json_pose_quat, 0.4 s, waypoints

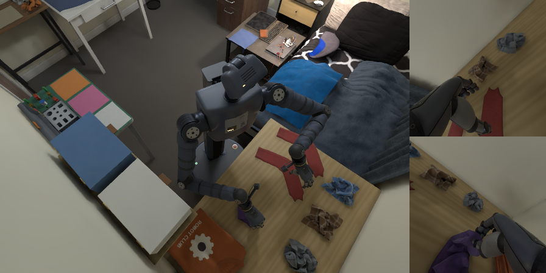R 549 -70 74, 15 5 -99, 93 32 15, 1, tips 16 44 122, 20 60 126, 4 60 125, -13 53 122, -28 56 109. L 463 226 122, 0 0 -100, -96 -29 0, 80, tips 15 1 125, 21 -94 126, 4 -94 125, -13 -94 122, -28 -94 107. Base. Camera 553 -333 1310, -41 15 -90, 41 91 -3
{"right": {"position": [0.549, -0.070, 0.074], "rotation": [0.046, 0.580, 0.811, 0.062], "gripper": 0.001, "thumb": [0.016, 0.044, 0.122], "index": [0.020, 0.060, 0.126], "middle": [0.004, 0.060, 0.125], "ring": [-0.013, 0.053, 0.122], "little": [-0.028, 0.056, 0.109]}, "left": {"position": [0.463, 0.226, 0.122], "rotation": [0.002, 0.803, -0.595, 0.000], "gripper": 0.080, "thumb": [0.015, 0.001, 0.125], "index": [0.021, -0.094, 0.126], "middle": [0.004, -0.094, 0.125], "ring": [-0.013, -0.094, 0.122], "little": [-0.028, -0.094, 0.107]}, "base": [0.000, 0.000, 0.000]}

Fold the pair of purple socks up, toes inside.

{"right": {"position": [0.514, -0.084, 0.069], "rotation": [0.074, 0.577, 0.807, 0.103], "gripper": 0.000, "thumb": [0.019, 0.068, 0.109], "index": [0.020, 0.040, 0.118], "middle": [0.004, 0.052, 0.122]}, "left": {"index": [0.021, -0.093, 0.126], "middle": [0.004, -0.093, 0.125], "little": [-0.028, -0.096, 0.107]}}
